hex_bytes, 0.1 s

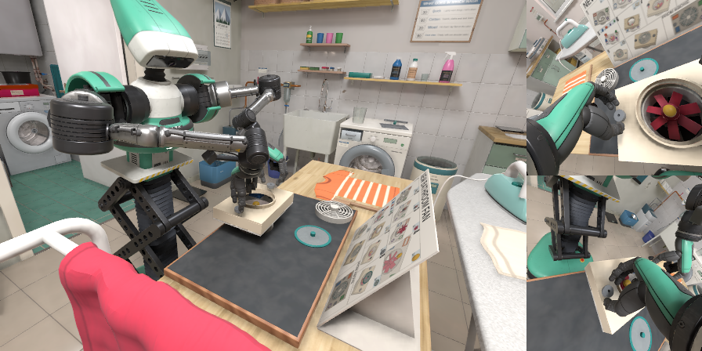R -50 350 648, 0 100 0, -27 0 96, 35, tips 15 22 124, 24 72 125, 7 72 126, -10 40 66, -21 39 59. L 44 350 821, 0 100 -1, -98 0 18, 35, tips 15 -22 125, 23 -72 125, 6 -72 126, -10 -40 66, -22 -39 60. Base. Camera 498, 2 38 93, 100 -5 0

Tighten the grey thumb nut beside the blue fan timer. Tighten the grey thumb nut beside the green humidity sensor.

80080182C7F57F953DA178008008008008008008008008008008008008008008007FF7FD82F7FF7FB533A29800800800800800800800800800800800800800800800800800800
